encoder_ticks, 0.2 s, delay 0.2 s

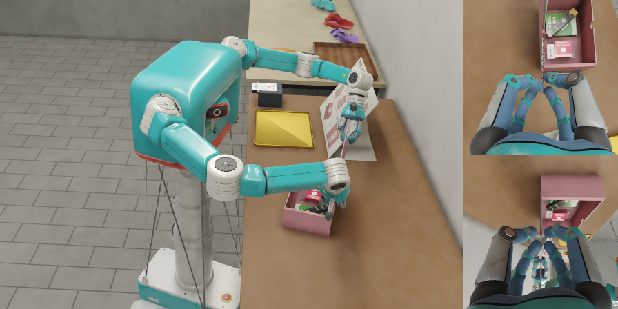R joints 75 49 -66 69 118 -72 -112, 560 -173 204, -3 58 -81, -76 51 40, 18, tips 0 -16 123, 15 0 122, 0 15 122, -7 0 116. L joints 61 48 -44 83 -81 77 -92, 534 165 203, 4 -59 -81, -67 -61 41, 18, tips 0 16 122, 5 0 114, 0 -15 123, -16 0 123. Torso joints 466. Base. Camera 707 -1413 1174, -30 77 -56, 93 37 2
2900,2610,1297,2833,3390,1225,778,18,0,-16,123,15,0,122,0,15,122,-7,0,116,2740,2596,1544,2996,1125,2923,1003,18,0,16,122,5,0,114,0,-15,123,-16,0,123,466,0,0,2048

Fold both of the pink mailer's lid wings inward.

2896,2597,1291,2819,3386,1224,772,20,0,-14,123,15,0,123,0,15,123,-22,0,126,2738,2584,1536,2982,1122,2922,994,20,0,15,124,24,0,126,0,-14,123,-15,0,123,465,0,0,2048
